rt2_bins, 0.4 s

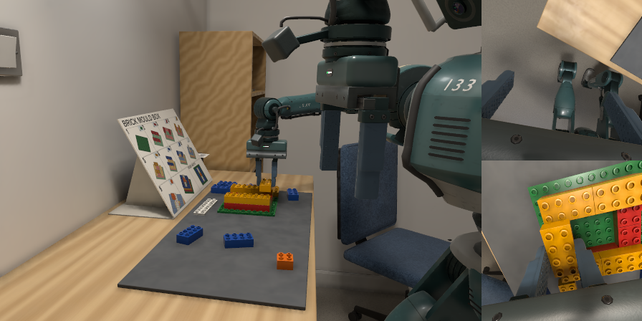R 338 -437 86, -1 0 -100, 97 -24 -1, 30. L 350 226 272, 0 0 -100, 0 -100 0, 110. Base. Camera 499 632 368, -8 -98 -20, -100 8 2

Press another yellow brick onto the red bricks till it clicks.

0 127 124 127 129 128 129 255 128 128 128 128 128 128 0 128 128 128
